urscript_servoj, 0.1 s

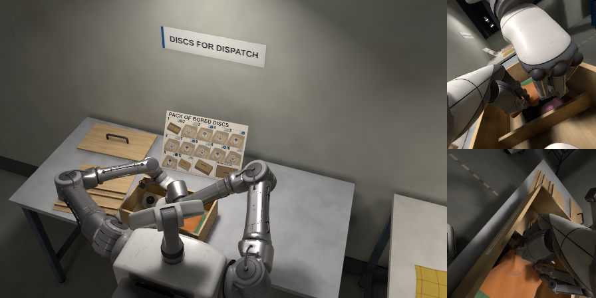R joints 99 12 -101 109 64 -44 40, 440 214 81, 12 -24 -96, 5 97 -23, 0, tips 18 45 134, 25 54 136, 8 52 136, -12 51 131. L joints 47 68 -53 111 123 -57 -58, 515 204 80, -12 -24 -96, 5 97 -25, 0, tips 17 -40 135, 27 -55 136, 8 -56 136, -11 -51 131. Torso joints 702. Base. Camera -550 -336 1539, 70 22 -68, 32 -95 2
servoj([1.7362, 0.2128, -1.7626, 1.9020, 1.1086, -0.7757, 0.6987]) # right
rq_move(255) # right
set_thumb([0.018, 0.045, 0.134]) # right
set_index([0.025, 0.054, 0.136]) # right
set_middle([0.008, 0.052, 0.136]) # right
set_ring([-0.012, 0.051, 0.131]) # right
servoj([0.8266, 1.1931, -0.9326, 1.9354, 2.1495, -0.9924, -1.0046]) # left
rq_move(255) # left
set_thumb([0.017, -0.040, 0.135]) # left
set_index([0.027, -0.055, 0.136]) # left
set_middle([0.008, -0.056, 0.136]) # left
set_ring([-0.011, -0.051, 0.131]) # left
set_torso([0.702])
set_base([0.000, 0.000, 0.0000])

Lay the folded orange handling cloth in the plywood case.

servoj([1.7223, 0.2035, -1.7701, 1.8907, 1.0942, -0.7746, 0.7015]) # right
set_thumb([0.020, 0.074, 0.120]) # right
set_index([0.020, 0.034, 0.126]) # right
set_middle([0.005, 0.042, 0.131]) # right
servoj([0.8170, 1.1858, -0.9348, 1.9248, 2.1433, -0.9891, -1.0133]) # left
set_thumb([0.022, -0.075, 0.119]) # left
set_index([0.019, -0.034, 0.126]) # left
set_middle([0.006, -0.044, 0.130]) # left
set_ring([-0.011, -0.052, 0.131]) # left
set_base([0.000, 0.000, -0.0001])
